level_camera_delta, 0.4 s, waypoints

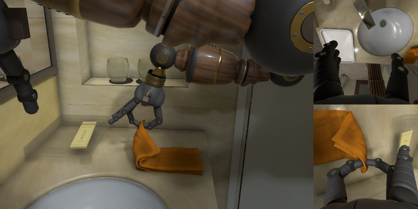R -55 355 795, -32 95 1, -95 -32 8, 1, tips 0 -13 130, 23 86 142, 0 6 131, -23 86 142. L -189 132 304, 0 100 0, 9 0 100, 126, tips 0 76 145, 23 -74 147, 0 -74 147, -23 -74 147. Camera 445, 0 33 94, 100 0 0

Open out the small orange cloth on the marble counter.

R465540505503500509499t500510494i500504497m500486491r500504497 L500500500
